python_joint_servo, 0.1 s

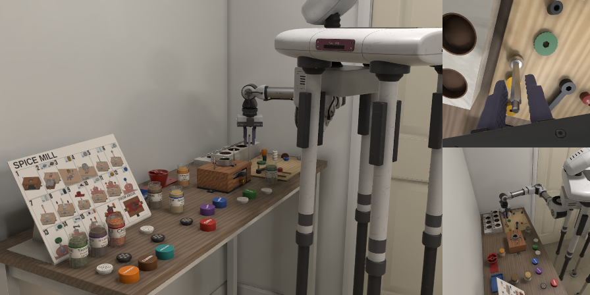R joints 68 94 -90 103 -86 89 -107, 723 -144 114, 1 0 -100, -62 -79 0, 24. Torso joints 690. Base. Camera -942 1361 620, 76 -61 -23, -63 -78 0
arm.servo_j([1.191, 1.649, -1.564, 1.798, -1.497, 1.554, -1.871])
arm.gripper.move(0.024)
torso.move(0.690)
base.move(0.000, 0.000, 0.000)

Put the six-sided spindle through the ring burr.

arm.gripper.move(0.000)
